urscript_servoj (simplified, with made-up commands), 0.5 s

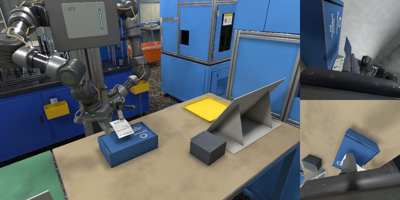R joints 75 16 -102 75 -54 -4 13, 567 -67 157, 6 30 -95, -71 -66 -25, 0. L joints 10 9 -84 77 70 -4 -66, 463 29 134, 98 -20 0, 0 0 100, 0. Torso joints 927. Base. Camera 1286 -210 633, -81 39 -43, 45 89 -4
right: servoj([1.3085, 0.2759, -1.7823, 1.3174, -0.9412, -0.0699, 0.2314])
right: rq_move(255)
left: servoj([0.1826, 0.1596, -1.4736, 1.3413, 1.2230, -0.0714, -1.1542])
left: rq_move(255)
set_torso([0.927])
set_base([0.000, 0.000, 0.0000])

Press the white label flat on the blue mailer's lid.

right: servoj([1.3191, 0.2394, -1.7987, 1.2250, -0.9398, 0.0055, 0.1386])
left: servoj([0.1992, 0.1315, -1.4469, 1.2396, 1.1854, -0.0512, -1.0849])
set_base([0.000, 0.000, 0.0001])
